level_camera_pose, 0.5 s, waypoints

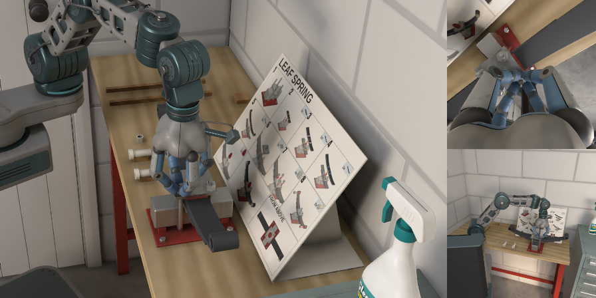R -46 784 1037, 0 100 1, -90 0 -44, 11, tips 0 -15 156, 15 0 157, 0 16 157, -17 0 157. Base. Camera 913, 3 56 83, 100 -5 0
R489696509500600501410500456011t500500500i500500500m500500500r500500500 B500500500

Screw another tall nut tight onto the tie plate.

R488696509500600501401500515000t500512493i479501488m502478487r521501489
